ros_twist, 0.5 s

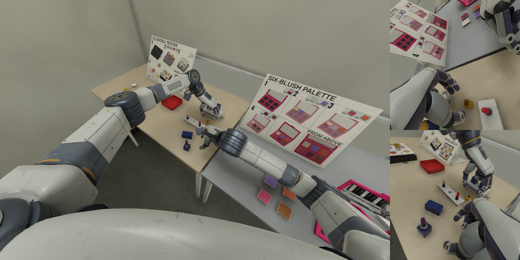R 456 29 82, -1 42 -91, 100 3 0, 29, tips 15 16 124, 15 77 125, 7 44 75, -10 40 66, -21 39 59. L 640 16 69, 0 0 -100, 16 99 0, 41, tips 15 -18 125, 23 -74 126, 6 -74 125, -10 -40 66, -21 -39 59. Base. Head 9 52. Camera 124 11 593, 61 9 -79, 15 -99 0

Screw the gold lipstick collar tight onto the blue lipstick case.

right_twist: {linear: {x: -0.022, y: 0.054, z: -0.048}, angular: {x: 0.47, y: -0.06, z: -0.49}}
right_gripper: {position: 0.029}
right_thumb: {thumb_x: 0.000, thumb_y: 0.000, thumb_z: 0.000}
right_index: {index_x: 0.000, index_y: 0.000, index_z: 0.000}
right_middle: {middle_x: 0.000, middle_y: 0.000, middle_z: 0.000}
right_ring: {ring_x: 0.000, ring_y: 0.000, ring_z: 0.000}
right_little: {little_x: 0.000, little_y: 0.000, little_z: 0.000}
left_twist: {linear: {x: 0.001, y: 0.000, z: -0.013}, angular: {x: 0.00, y: 0.00, z: 0.00}}
left_gripper: {position: 0.033}
left_thumb: {thumb_x: 0.000, thumb_y: -0.003, thumb_z: -0.001}
left_index: {index_x: 0.000, index_y: 0.001, index_z: -0.001}
left_middle: {middle_x: 0.000, middle_y: -0.001, middle_z: -0.001}
left_ring: {ring_x: 0.000, ring_y: 0.000, ring_z: 0.000}
left_little: {little_x: -0.001, little_y: -0.001, little_z: 0.002}
cmd_vel: {linear: {x: 0.000, y: 0.000}, angular: {z: 0.000}}
head: {pan: 0.00, tilt: 0.00}
